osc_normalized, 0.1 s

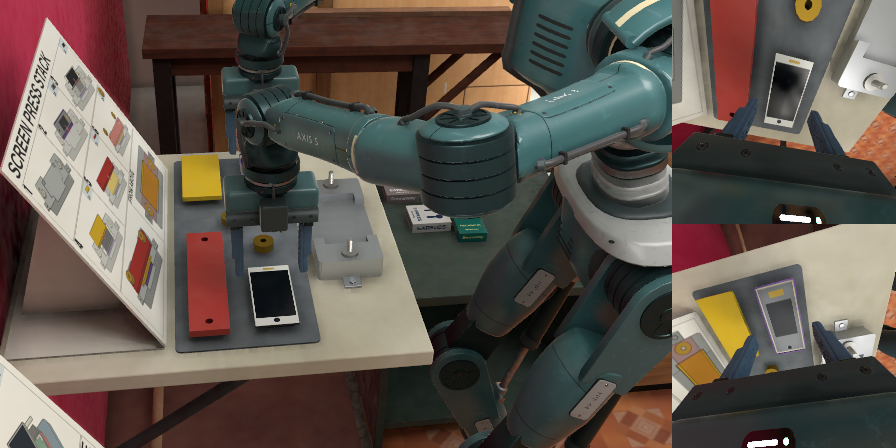R 479 -153 73, 0 0 -100, -100 -4 0, 76. L 481 147 69, 0 1 -100, -100 -4 0, 70. Base. Camera 529 1063 759, -12 -82 -57, -99 12 3

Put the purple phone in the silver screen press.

[0.001, -0.001, -0.050, 0.000, 0.000, 0.000, -0.38, -0.005, -0.013, -0.044, 0.000, 0.000, 0.000, -0.27, 0.000, 0.000, 0.000]
